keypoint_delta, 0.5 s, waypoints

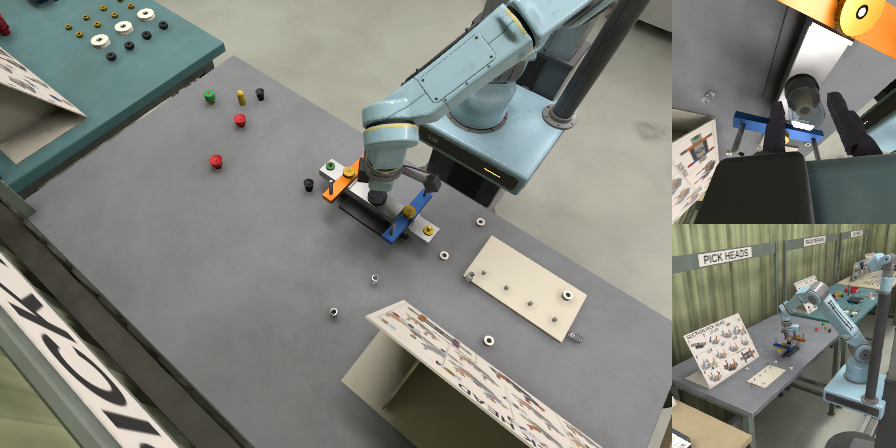R 88 677 460, 0 100 1, 12 -1 99, 43. Base. Camera 775, 1 86 50, 100 -1 0

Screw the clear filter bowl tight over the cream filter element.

R520500509559500527440500473 B500500500
